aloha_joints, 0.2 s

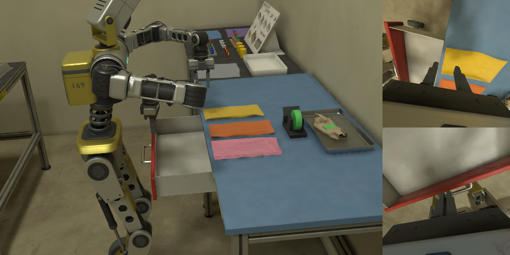R joints 78 9 -105 132 70 -84 -45, 185 -2 911, -2 2 -100, -17 -99 -2, 4. L joints 85 57 -84 110 93 -86 -38, 418 214 1005, 0 -14 -99, 100 -2 0, 38. Torso joints 462. Base. Camera 239 -1640 1713, 6 90 -44, 99 -9 -6
[1.479, 0.992, -1.470, 1.916, 1.619, -1.501, -0.667, 0.35, 1.366, 0.160, -1.838, 2.307, 1.222, -1.463, -0.784, 0.04, 0.462, 0.000, 0.000, 0.000]

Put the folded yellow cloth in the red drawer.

[1.473, 0.963, -1.472, 1.857, 1.605, -1.501, -0.706, 0.35, 1.395, 0.207, -1.745, 2.235, 1.313, -1.459, -0.775, 0.11, 0.462, 0.000, 0.000, 0.000]
